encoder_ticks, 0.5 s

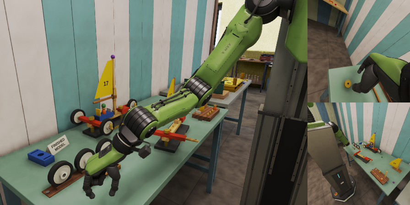R joints 12 27 76 -62 46, 526 -437 90, 0 -1 -100, 69 -72 1, 21, tips 14 21 125, 15 72 125, 6 43 74, -10 40 66. Torso joints 799. Base. Camera 836 -95 493, -82 -49 -31, -52 85 3
2186,2358,2914,1340,2576,21,14,21,125,15,72,125,6,43,74,-10,40,66,799,0,0,2048

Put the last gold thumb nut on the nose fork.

2196,2341,2835,1417,2555,30,15,15,125,15,78,125,6,44,74,-10,40,66,799,0,0,2048
